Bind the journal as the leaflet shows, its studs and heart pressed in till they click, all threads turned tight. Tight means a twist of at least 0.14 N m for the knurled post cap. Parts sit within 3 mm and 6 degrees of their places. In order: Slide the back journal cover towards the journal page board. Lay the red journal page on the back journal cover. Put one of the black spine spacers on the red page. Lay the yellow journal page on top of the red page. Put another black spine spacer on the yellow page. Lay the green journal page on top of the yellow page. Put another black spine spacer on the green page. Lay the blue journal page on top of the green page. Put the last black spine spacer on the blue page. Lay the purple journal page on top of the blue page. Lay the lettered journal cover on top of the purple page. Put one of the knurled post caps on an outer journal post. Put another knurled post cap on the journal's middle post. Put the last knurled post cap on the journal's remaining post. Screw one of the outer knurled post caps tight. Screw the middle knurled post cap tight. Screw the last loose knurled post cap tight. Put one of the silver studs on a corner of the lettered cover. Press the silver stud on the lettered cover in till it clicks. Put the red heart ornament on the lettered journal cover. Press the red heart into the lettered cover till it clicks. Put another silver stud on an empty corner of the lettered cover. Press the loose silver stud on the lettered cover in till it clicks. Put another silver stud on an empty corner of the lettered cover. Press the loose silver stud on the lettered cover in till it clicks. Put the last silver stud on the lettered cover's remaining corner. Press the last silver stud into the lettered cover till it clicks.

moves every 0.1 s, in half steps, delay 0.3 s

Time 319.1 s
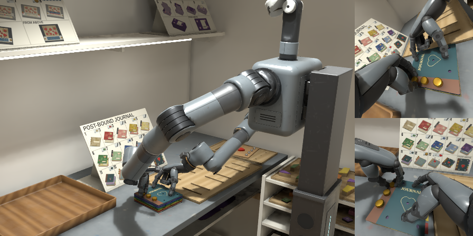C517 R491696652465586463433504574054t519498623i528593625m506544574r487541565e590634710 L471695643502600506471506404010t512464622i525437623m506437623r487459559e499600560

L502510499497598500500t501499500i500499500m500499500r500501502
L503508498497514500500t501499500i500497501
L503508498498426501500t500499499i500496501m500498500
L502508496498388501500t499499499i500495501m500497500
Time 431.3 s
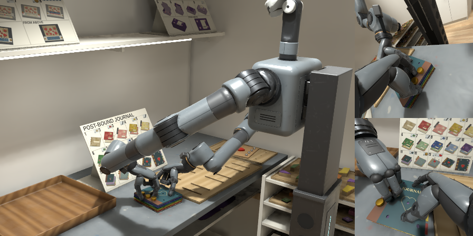C517 R491696652464586464433504574055t520498623i528594625m506544574r487541565e590635710 L477695638506600502405506469030t518477624i526428624m506432623r487459566e498609575

L514490485500450500500i499508500m500501499
L518498481500434500500i499508499m500502498
L520502480500426500500
L518508481500434500500m500501500
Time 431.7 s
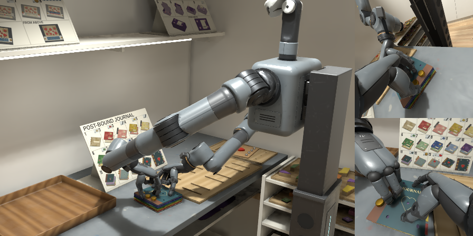C517 R491696652464586464433504574055t520497623i528594625m506544574r487541565e590635710 L479692636505600502411505454035t517476623i526423626m506427626r487460566e500606565

L514512485500448500500i500501500
L507518492500468500500
L502522496t499499500i500501500m500502500
L500520500502496499500t500498500
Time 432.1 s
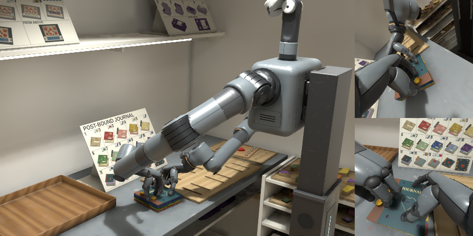C517 R491696652464586464433504574055t520497623i528594625m506544574r487541565e590634710 L483692633504600504440505420030t517476623i526430624m506429624r487460566e506603552

L499518498t501487497i500506499m500506498r500500498
L496518498t502474492i499511497m500512496r500500497
L495518496t503471489i499514496m500514495
Lt502478492i499512497m500508497r500500497
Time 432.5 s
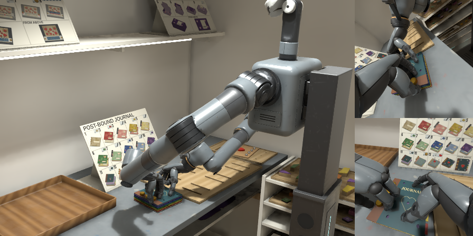C517 R491696652464586464433504574055t520498623i528595625m506544574r487541565e590634710 L484695632503600505453506412027t517475623i525432624m506432624r487460566e509604548

L500516500498502501500t501486495i500503500m500507498r500500497
L500514500498508501500t500489496i500499501m500507498
L496512498498546501500t502478491i500504499m500512496r500500497
L492508499498590501500t502472487i499508498m500515494
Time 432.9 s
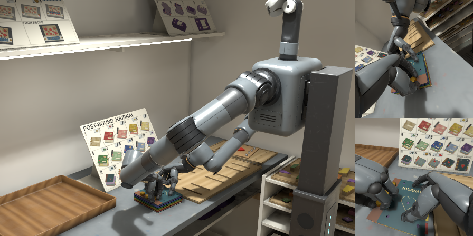C517 R491696652464586464433504574055t520498623i528595625m506544574r487541565e590634710 L484695632503600505453506412010t518465621i525440622m506437622r487460563e509604548

L490506500497614500500t502471487i499511497m500516493r500499497
L491506502497622500500t501471487m500517493
L494506502499622498500t500472487r500499498
L495504504499610498500t498478491i499507498m500514495
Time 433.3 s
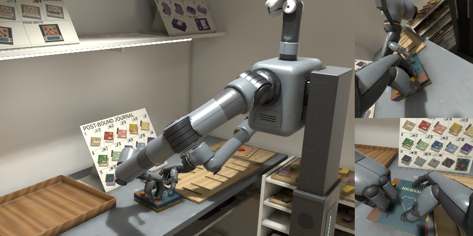C517 R491696652464586464433504574055t520498623i528595625m506544574r487541565e590635710 L483695632504600504421505440008t520464621i525440622m506438623r487459559e502606561

L497504502497534500500t497492497i500501499m500506498r500500501
L498502504498442501500t497502500i500495501m500500499
L500502503501394502500t498503500i501494501m500499500
L498504501501382502500t499503500i500495501m500499500
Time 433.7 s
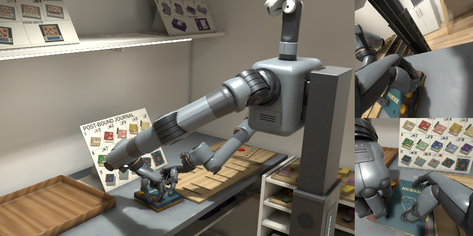C517 R491696652464586464433504574055t520498623i528595625m506544574r487541565e590634710 L482695631504600499401505514004t524462622i524445621m506438623r487458557e497606576

L498506501501380502500t499503500i500496501m500499500
L498508501501380502500t495505502i500496502m500497502r500501508
L498508501501380502500t496499501m500499501
L497510500501390502500t499484495i500503499m500506498r500500504
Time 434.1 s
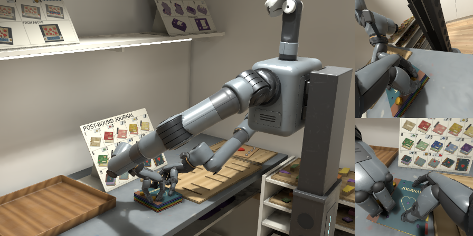C517 R491696652464586464433504574055t520498623i528595625m506544574r487541565e590634710 L483695632503600502419504441012t522466622i525439623m506435623r487458559e504605556

L496510498500470500500t503469487i499511497m500514495r500500498
L494510499500562500500t505467484i499513495m500514494
L493510500499608498500i499516495m500515494r500500497
L494510499499618498500t505471486m500513495r500500497
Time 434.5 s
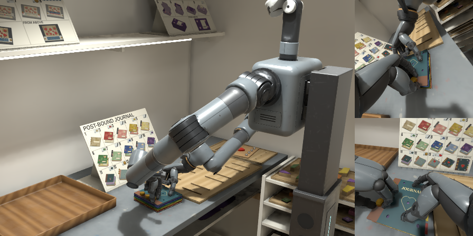C517 R491696652464586464433504574055t520498623i528595625m506544574r487541565e590634710 L484695632501600504481504402014t516467623i525438623m506435623r487459566e512601544

L496510501499622498500t503473487i499514495m500512495
L497510500499624498500t502475489i499512496m500511496r500500497
L497508500499622498500t502477491i499510497m500509497
R500516503 L497506500497610500500t500482493i499507498m500507497
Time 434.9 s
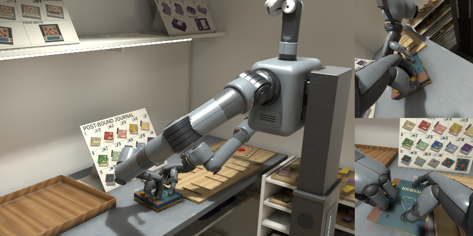C517 R491696652464586464433504574055t520498623i528595625m506544574r487541565e590634710 L483695632503600503420505440009t518464622i525439623m506438623r487459561e502607561

L499506498497532500500t498493498i500501500m500503499r500500501
L500504500497442500500t497501500i500496501m500501500
L502504499500394500500t497502500i500495501m500501500
L500504500501382502500t498502500i500495501m500499500
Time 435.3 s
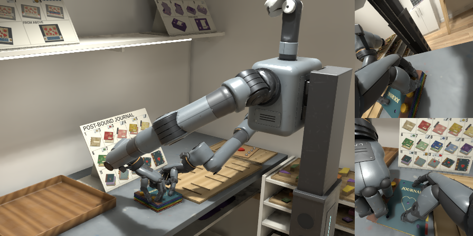C517 R491696652464586464433504574055t520498623i528594625m506544574r487541565e590634710 L482695631504600499401504514008t522464622i525442622m506436623r487459559e497607575

L498506501501380502500t499502500i500496500
L498510501501380502500t498502500i500498501m500498501r500500507
L500510500500380503500t499497500i500498501m500500501
R500516503 L499510498500392503500t501483495i500504500m500506499r500500503
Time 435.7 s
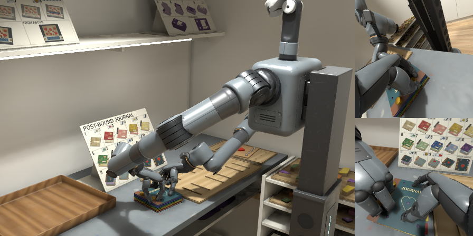C517 R491696652464586464433504574055t520498623i528595625m506544574r487541565e590634710 L483695631504600502413504451013t519466623i525439623m506435623r487459560e502606561

L496512498501470502500t503470488i499510497m500513496r500500497
L493512498502560499500t506466484i499514495m500515494r500500497
L492512499500608497500t506471486i499514495m500513494r500500497
L493510500499620498500t504475489i499512496m500512495r500500497
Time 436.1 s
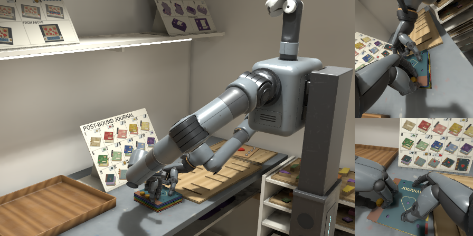C517 R491696652465586464433504574054t520498624i528595625m506544574r487541565e590634710 L484694632500600504484504401013t515466623i525438623m506435624r487459565e512601544

L496510501497622500500t502478491i499511497m500511496
L497510500497622500500t501480492i499510498m500509497r500500497
L497510500496622498500t501481493i499508498m500508497r500499497
L497508500496610498500t500486495i500506498m500506498r500500498
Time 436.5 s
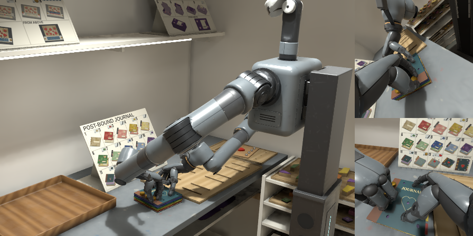C517 R491696652464586464433504574055t520497623i528594625m506544574r487541565e590634710 L483695632503600504420505440009t518463622i525439623m506437623r487460561e502607561

R498516501 L499506498499532498500t498494498i500501499m500503499r500500501
L502506499500442500500t497500500i500497501m500501500
L502506499501394502500t497501500i500495501m500499500
R501516502 L500506500501384502500t498502500i500495501
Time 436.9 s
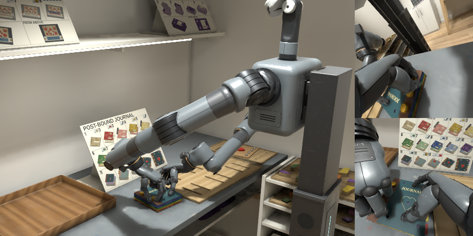C517 R491696653464586464433504574055t520497623i528594625m506544574r487541565e590634710 L482695632504600499401504513008t522464623i525442623m506436624r487459558e497607576

L498508501500382500500t499502499i500495500m500498500
L498510501498380501500t498501500i500498501m500498501r500501507
L500512500500380503500t499496499i500498501m500500501
L499512498500390503500t501483496i500504500m500506499r500500503
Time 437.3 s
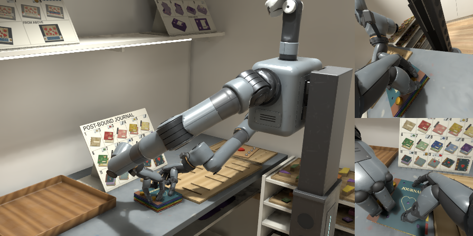C517 R491696652465586464433504574055t520498623i528595625m506544574r487541565e590634710 L483695632504600502419504441014t518467623i525439623m506435623r487459560e505606556

L495512496501468502500t503471488i499509497m500512496r500499498
L493512498502560499500t506466484i499514495m500515494r500500497
L493512500500608497500t506471487i499513496m500513495r500500497
L494512499499620498500t505475489i499511496r500500497
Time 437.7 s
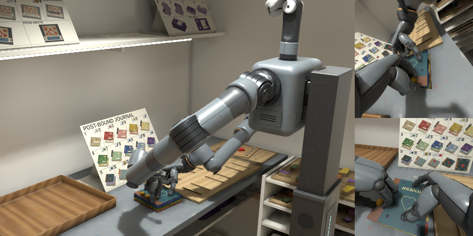C517 R491696652465586463433504574054t520499624i528595625m506544574r487541565e590634710 L484694632500600504484504401012t515465623i525439623m506435624r487460565e512601544

L496510501499622498500t503478491i499510497m500510496
L497510500497616500500t502480493i499508498m500508497r500500497
L497510500497578500500t502482493i499507498m500507497
R500516503 L499510496t501484494i500506498m500506497r500499497
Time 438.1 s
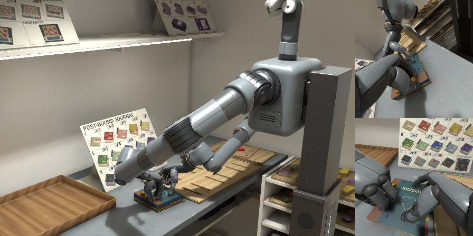C517 R491696652464586464433504574055t520498623i528595625m506544574r487541565e590635710 L483695632504600504420505440009t518464623i525439623m506437623r487460561e502607561

Lt499486495i500505499m500505498
Lt498487496
L499510496499498498500t498490497m500504499r500499499
L503510498500458500500t499496499i500501500m500502500r500500501
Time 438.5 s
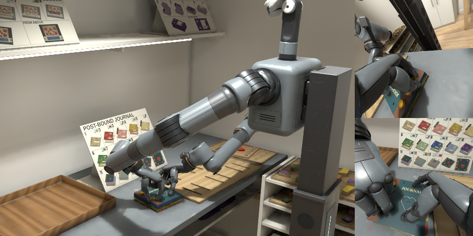C517 R491696652464586464433504574055t520498623i528594625m506544574r487541565e590635710 L482695632504600501402504480010t520464623i525439623m506436623r487459558e499607569

L504508499498412501500t501500500i500499500m500499500
R500516500 L504508499500388503500t502500500i500497500r500501501
R500516503 L503508500501382502500t500498499i500497501m500499501r500501509
L501510502501380502500t499492498i500499501m500502500r500501507
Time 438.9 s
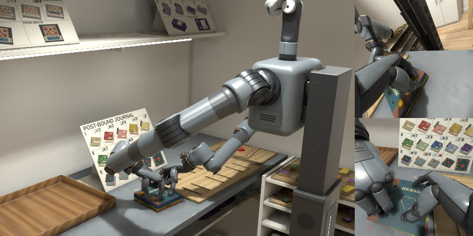C517 R491696653464586464433504574055t520497623i528594625m506544574r487541565e590635710 L483695632504600501405504468011t517465623i525440623m506436623r487458557e500607566

R500516503 L500510503501390502500t499485495i500503500m500505499r500500503
L498512501500470500500t502477492i499507498m500509497r500500497
L496512501502560499500t505478492r500500497
L494512499500608497500t505480493i500506498m500508497r500500497
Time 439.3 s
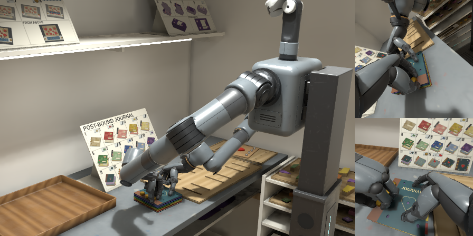C517 R491696652465586464433504574055t520498623i528595625m506544574r487541565e590634710 L484695632501600504472504404012t516466623i525440623m506435624r487460565e512601543

L496512501500620497500t503483494i500504499m500506498r500500497
L497512502499622498500t500485495
L498512501499624498500t499485495m500504498r500499497
L498510501496622498500t499486495i500504499m500504499
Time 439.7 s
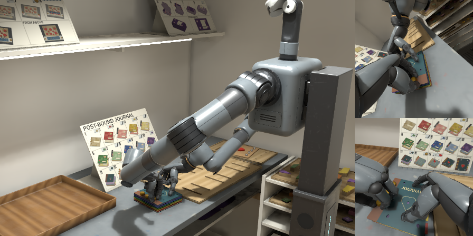C517 R491696652465586464433504574055t520498623i528595625m506544574r487541565e590635710 L483695632503600504436505423010t519465623i525439623m506437623r487460561e505606555

L500508503496610498500t499488496i500503499m500503499
L500508503499534498500t498495499i500501500m500501500r500501501
L502506503500442500500t497501500i500498500m500500501
R500516500 L504506499501394502500t497502500i500497500m500499500
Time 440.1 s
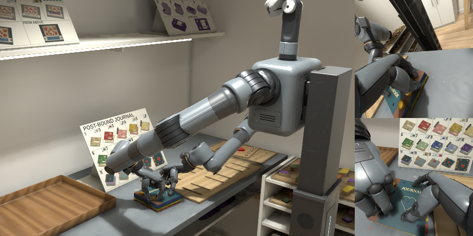C517 R491696652464586464433504574055t520498623i528595625m506544574r487541565e590635710 L482695632504600499400504501010t521465623i525441623m506437623r487459558e497607576

R501516502 L502506499501384502500t498502499i500496500m500498500
L500508500500382500500t499501499i500496500m500497500
L500510500501382502500t498499500i500496502m500499502r500500508
L500512500500380503500t498501500i500498502m500501502
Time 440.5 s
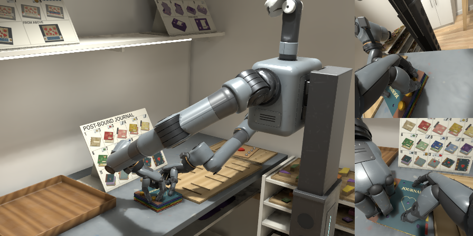C517 R491696652465586464433504574055t520498623i528595625m506544574r487541565e590635710 L483695632504600502408504460014t519468624i525439623m506437623r487460559e502607561

R500516503 L502512499500390503500
L498514497500468500500m500503501
L495514496500560497500t501490497i500499500m500502499
L493514498500608497500t502479493i500506498m500507497r500500497
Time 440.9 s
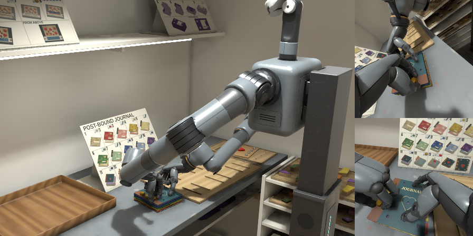C517 R491696652464586463433504574054t520498624i528595625m506544574r487541565e590635710 L484695632501600504472504404016t517470624i525439623m506436624r487460566e512601544

L496514495499620498500t503471489i499512496m500510495
L498512497497622500500t503470488i499513496m500511495r500500497
L498512501496622498500t503472488r500500497
L498510501496622498500t503474489i499510497r500500497
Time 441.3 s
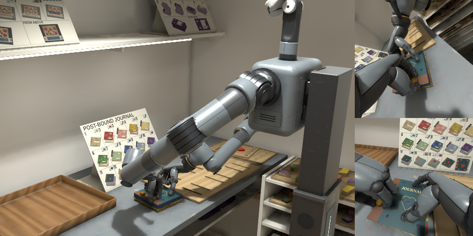C517 R491696652464586464433504574055t520498623i528594625m506544574r487541565e590635710 L483695632503600505436505424011t517466622i525438623m506439623r487460565e505606555

R498516501 L499508498499612498500t501479492i499507498m500508497
R500516503 L500508500499534498500t497492498i500502500m500503499r500500501
L501506502499444498500t496501500i500497501m500501500r500500502
L503506500500394500500i500496500m500499500
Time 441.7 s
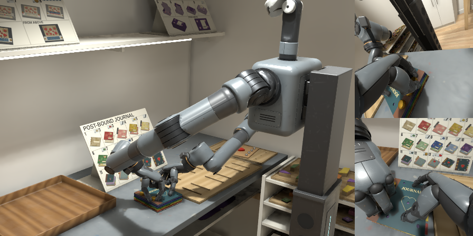C517 R491696652464586464433504574055t520498623i528594625m506544574r487541565e590635710 L482695632504600500400504501009t522466623i525441623m506438623r487460561e497607575

L501506502501382502500t497502499i500495500m500499500
L498508501500380503500t499502499i500495500m500498500
L500510500498380501500t499500500i500496502m500497502r500500504
L502512499501380502500t499502501i500498503m500497502
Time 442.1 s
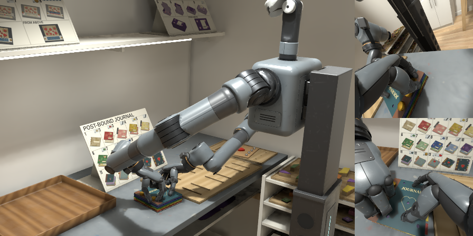C517 R491696652464586464433504574055t520498623i528595625m506544574r487541565e590635710 L483695632504600501408504461013t519468623i525440623m506437623r487460563e502607561

L499512498501392502500t500496499i500495502m500499501
L498514497500470500500t502481494i500501499m500507498r500500499
L494514499500560500500t504469488i499508497m500514495r500500497
L494514499500608497500t505466484i499512495m500516493
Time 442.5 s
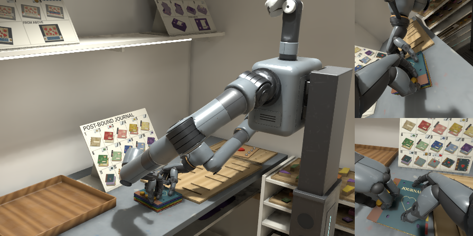C517 R491696652464586464433504574055t520498623i528595625m506544574r487541565e590635710 L484695633501600504462504407016t517470623i525440623m506436623r487460566e510603547

L494512499500620497500t504467484i499513496m500515494r500500497
L497512500499620498500t502470486r500500497
L498512501497622500500t502471486i499511496m500514494
L500510503496622498500t502473488i499509497m500512495r500500497
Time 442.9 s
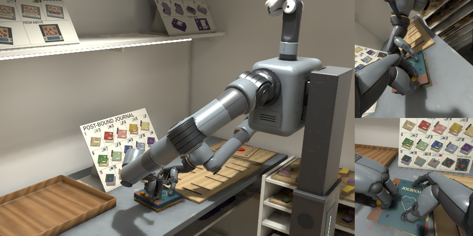C517 R491696652464586464433504574055t520498623i528594625m506544574r487541565e590635710 L483695632503600504435505424009t518464622i525439622m506438623r487460564e505607555

L500510503496610498500t500479491i500506498m500509496
L501508502499534498500t497492497i500502499m500504499r500499500
L501506502500442500500t496501500i500498500m500500501r500500502
L503506500500394500500t496502500i500497501m500499501
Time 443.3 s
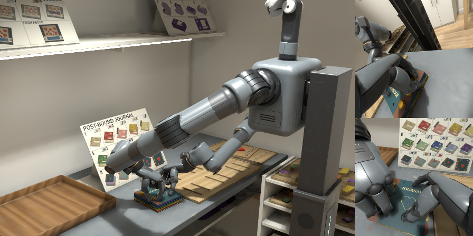C517 R491696653464586464433504574055t520498623i528594625m506544574r487541565e590635710 L482695632504600500400504501009t522465623i525441622m506438623r487460560e497607576

L500506500500382500500t497501500i500496501m500498501
L500510500501382502500t499501500i500496501m500497501
L500512500501380502500t499501501i500496502m500497502r500500505
L499512498501380502500t499496499i500495502m500499501
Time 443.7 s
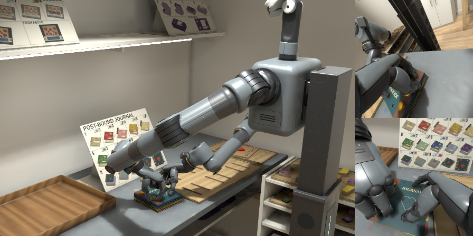C517 R491696652464586464433504574055t520498623i528595625m506544574r487541565e590635710 L483695632504600501408504461013t519468623i525440622m506437623r487460562e502607561

L499514498501390502500t501481494i500502500m500506499r500500502
L498514497500470500500t504469487i499509497m500512495r500500497
L496514498499560498500t506467485i499512496m500514494r500500497
L494514499499608498500m500515494r500500497
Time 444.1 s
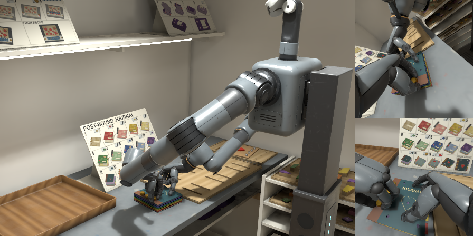C517 R491696652464586464433504574055t520498623i528595625m506544574r487541565e590635710 L484695632501600504463504407015t517469624i525439623m506435623r487460565e511604547

L496514501499620498500t504472487m500513495r500500497
L497512500499622498500t502474489i499510497m500511496
L497512500498616497500t501476490i499509497m500509496r500500497
L500512500496578498500t500478491i499508498m500508497r500499497
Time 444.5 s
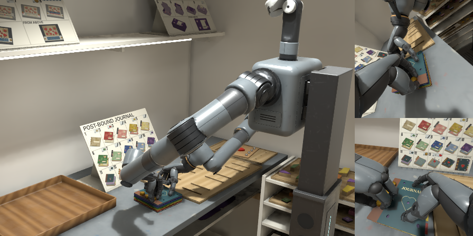C517 R491696652464586464433504574055t520498623i528595625m506544574r487541565e590635710 L483695632502600504444505417009t518464622i525439623m506438623r487460563e508605550

R498516501 L500512497497532500500t500480492i500506498m500507497
R500516500 Lt497482494i500506499m500506498r500499498
Lt496483494i500505499m500505498r500499499
L500512497500498500500t497487496m500504499
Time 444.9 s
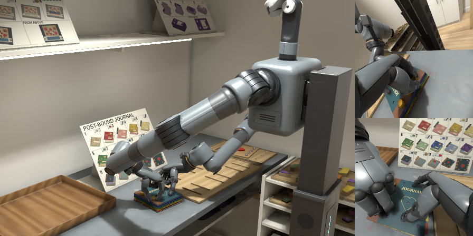C517 R491696653464586464433504574055t520497623i528594625m506544574r487541565e590635710 L483695632505600501402505480010t520465623i525439623m506439623r487459558e499608569

L502512496498458501500t499495498i500502499m500502499
L504512495498412501500t501500500i500499500m500500499r500501501
L502510496501388502500t502500500i500498500m500499500
R500516503 L502510499501382502500t499498500i500495502m500498502r500501509
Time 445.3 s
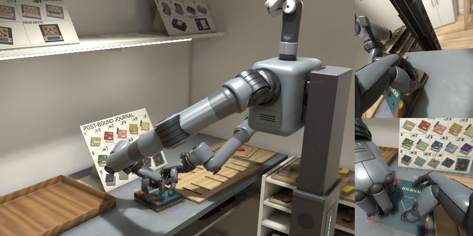C517 R491696653464586464433504574055t520498623i528595625m506544574r487541565e590635710 L483695632504600501403504475010t519466623i525440623m506438623r487458557e500608566

L500512500500380503500t498487496i500499501m500504500r500501507
L500514500501392502500t500476491i500505499m500510497r500500503
L497514500500470500500t504471488i499509497m500513495r500500497
L494516499499560498500t506474489m500512495r500500497
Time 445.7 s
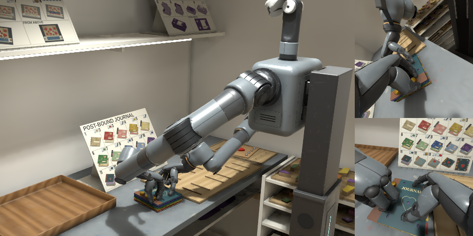C517 R491696652465586464433504574055t520498623i528595625m506544574r487541565e590635710 L484695632502600504452504412014t518468624i525440623m506436623r487460562e511604547

L492516499500606497500t507476491i499507498m500512496r500500497
L493514498500618497500t504479492m500510497r500500497
L494514499499622498500t500480493i500505499m500508498
L496514501498624497500t498483493r500499498
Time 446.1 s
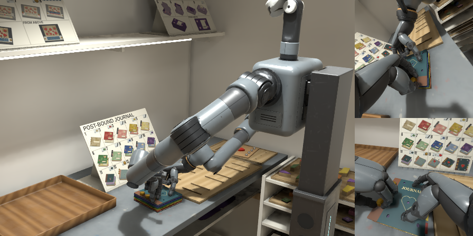C517 R491696652465586463433504574054t520498624i528595625m506544574r487541565e590635710 L484695632501600504454504411009t518465623i525441623m506437623r487460561e508605550

L498514501498622497500t497484494i500504499m500506498r500499498
L498512501497612500500t498487495i500503499m500504498
L500510500497534500500t498495499i500501500m500502500r500501500
L501508502498442501500t497501500i500498500m500500501r500501501
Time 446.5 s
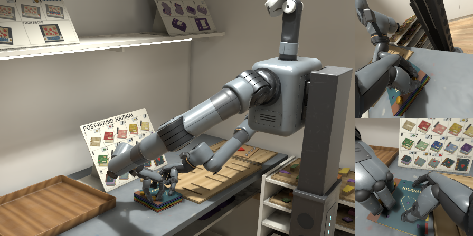C517 R491696652464586464433504574055t520498623i528595625m506544574r487541565e590635710 L483695632505600501402505480008t522464623i525440623m506438623r487459558e498608572

L503508500501394502500t498502500i500497501m500499501
L500510500501382502500t499501500i500496501m500498501r500500501
L499512498501380502500t500501500i500496501m500497501
L499514498501380502500t495501500i500496502r500500508
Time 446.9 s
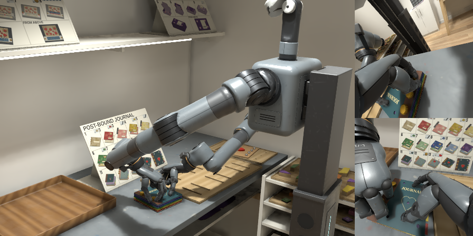C517 R491696653464586464433504574055t520498623i528594625m506544574r487541565e590635710 L483695632504600500402504481010t522466623i525441623m506438623r487460558e500608567

L499516498498380501500t496497499m500499501
L499516498498390501500t498485495i500501500m500505499r500500504
L496516498501470502500t502474490i500506498m500510497r500499498
L494516499502560499500t505471488i499508497m500513495r500500497
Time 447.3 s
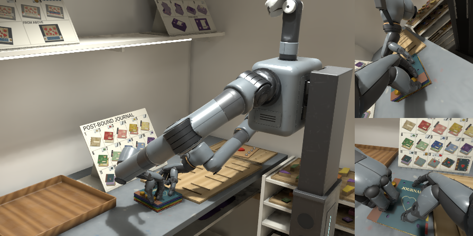C517 R491696652464586464433504574055t520498623i528595625m506544574r487541565e590635710 L484695632502600504443504418014t520468624i525441623m506436623r487460560e508605551

L493516500499608498500t506473489r500500497
L494516499499620498500t504475490m500511496r500500497
L494514499499622498500t502477491i499508498
L496514501498622497500t500478491i499507498m500509497r500500497
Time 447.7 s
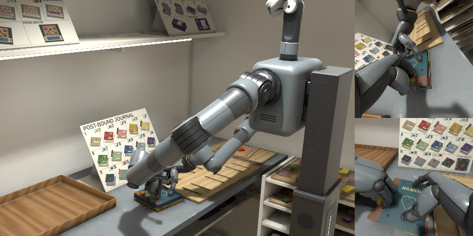C517 R491696652465586463433504574054t520498624i528595625m506544574r487541565e590635710 L484695632502600504454505411009t517465622i525441623m506437623r487459563e508605550

L497514502496622498500t500480492i500506498m500508497r500499497
L498512501497610500500t500484494i500504499m500506498
L500510500499532498500t498494498i500501500m500502499r500500501
L503508500500442500500t496501500i500498500m500499500
